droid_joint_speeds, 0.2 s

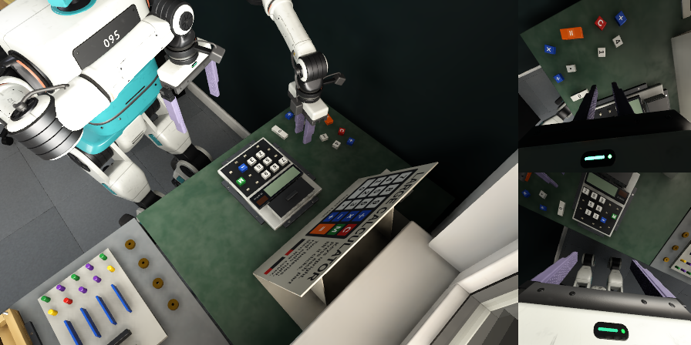R joints 111 12 -86 97 -69 96 -93, 373 8 254, 0 0 -100, 0 -100 0, 128. L joints 94 27 -106 65 -80 79 96, 582 202 71, 0 -1 -100, 86 -51 0, 35. Torso joints 292. Base. Camera 830 -403 905, -30 43 -85, 85 52 -3

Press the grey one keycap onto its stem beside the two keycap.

[0.00, 0.00, 0.00, 0.00, 0.00, 0.00, 0.00, 0.00, -0.18, -0.10, 0.07, -0.98, 0.06, 0.08, -1.20, 0.72, 0.000, 0.000, 0.000, 0.00]
